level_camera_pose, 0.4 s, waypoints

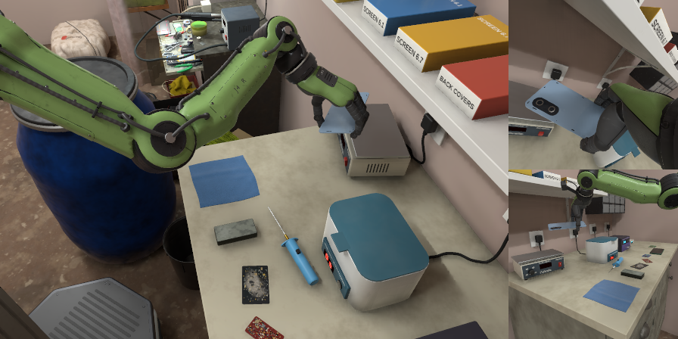R 174 516 638, 20 98 -2, 90 -19 -39, 57, tips 15 10 124, 21 85 125, 4 79 125, -13 83 122. Camera 728, 0 71 70, 100 0 0
R543629410520598498590481461057t500500500i500500500m500500500r500500500

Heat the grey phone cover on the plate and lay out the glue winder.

R545627410520598498590481461042t502517499i500488499m500499500r500499500
